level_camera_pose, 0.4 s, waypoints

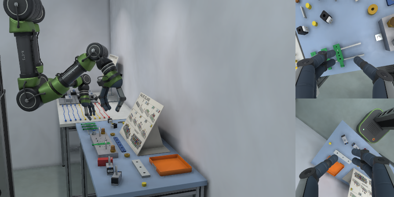R -147 309 1283, -1 100 0, -89 -1 46, 31, tips 0 -24 145, 12 24 147, -12 24 146. L -372 540 2010, 23 95 23, -10 26 -96, 40, tips 0 29 146, 12 -28 147, -12 -28 147. Base. Camera 1453, 0 21 98, 100 0 0
R463577571499600500411499546031t500500500i500500500m500500500 L407635752523595523490526404040t500500500i500500500m500500500 B500500500

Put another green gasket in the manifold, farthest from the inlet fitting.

Rm500499500 L403649765500600501530500404041i500500501m500500501
